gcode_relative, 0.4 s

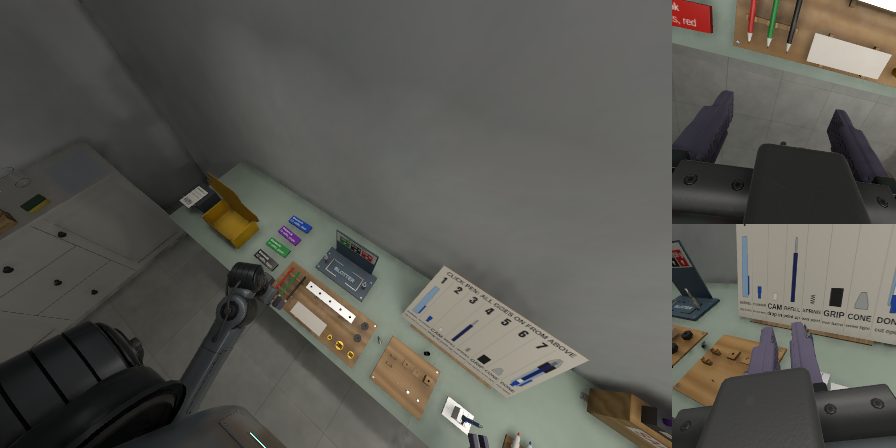R 259 -388 165, 89 42 -17, 42 -91 -3, 16. L 233 314 211, 0 0 -100, 0 -100 0, 94. Base. Camera 216 37 970, 42 28 -86, 55 -84 0

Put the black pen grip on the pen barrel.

T1 G91 G1 X28.4 Y52.5 Z-10.7 A-4.3 B23.1 C-3.7 S30.1
